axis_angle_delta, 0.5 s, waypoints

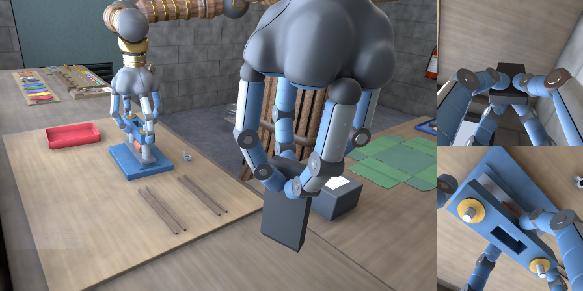R 651 41 991, 0 1 -100, 7 100 1, 169, tips 0 -98 179, 30 0 180, 0 91 179, -28 0 180. L 745 682 1192, 0 -1 -100, -88 47 0, 17, tips 0 19 178, 17 3 177, -4 -18 178, -19 -4 177. Base. Camera 990 857 1362, -56 -70 -44, -80 60 7

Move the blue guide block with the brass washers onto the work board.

right position: 0.0 0.0 0.1; rotation: -0.83 0.56 -0.10 0.1; gripper: 14.3; thumb: 0.0 4.0 -0.2; index: -3.3 0.0 -2.1; middle: 0.0 -4.2 -0.2; ring: 3.2 0.0 -2.1
left position: 0.0 0.0 0.2; gripper: 0.2; thumb: -0.3 -1.6 -1.0; index: -1.5 -1.4 -0.9; middle: 1.5 2.0 -1.2; ring: 1.7 1.5 -1.1
base: 0.0 0.0 0.0
